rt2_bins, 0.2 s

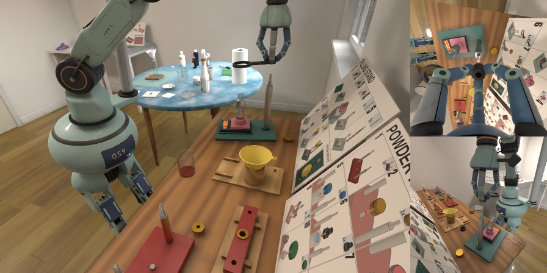R 514 339 278, 1 -1 -100, 98 -21 1, 19, tips 0 -18 146, 16 9 146, -14 8 146. Base. Camera 766 -400 463, -50 69 -53, 83 56 -6

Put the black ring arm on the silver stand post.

0 128 128 128 128 128 128 248 128 123 131 132 130 132 124 130 133 128 128 128
